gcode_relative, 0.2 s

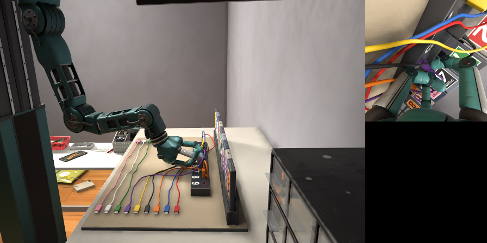R 612 -7 45, 88 16 -44, 43 10 90, 26, tips 0 28 105, 16 9 137, -15 9 137. Base. Camera 759 -858 436, -23 93 -27, 97 24 -3

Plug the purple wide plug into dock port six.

G91 G1 X-9.1 Y-2.2 Z2.1 A0.0 B0.0 C0.0 S22.9
M100 (thumb) 0.0 0.1 -1.0
M100 (index) -1.1 -1.1 1.3
M100 (middle) 1.2 -0.8 1.3
